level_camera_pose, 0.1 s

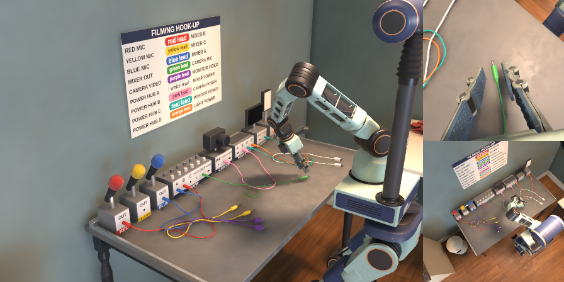R 380 834 1682, 45 87 20, 39 1 -92, 32. Base. Camera 899, -1 39 92, 100 3 0
R595708671545587520539501408032 B500500500

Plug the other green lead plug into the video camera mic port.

R595711671546587519538501408032
